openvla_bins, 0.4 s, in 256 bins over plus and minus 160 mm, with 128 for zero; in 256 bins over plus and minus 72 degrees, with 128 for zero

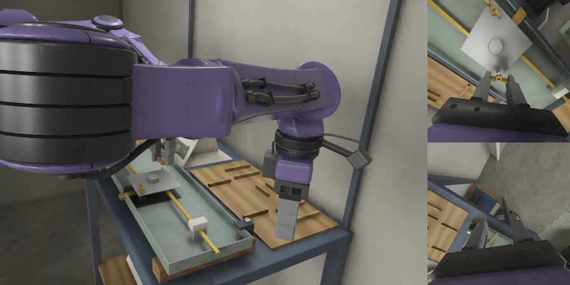R 118 127 552, -5 93 36, -27 34 -90, 49. L -137 42 916, -5 93 36, -86 -22 46, 35. Base. Camera 483, 5 -93 -36

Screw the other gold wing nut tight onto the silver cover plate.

128 128 128 128 128 128 132 128 131 127 128 128 128 0 128 128 128
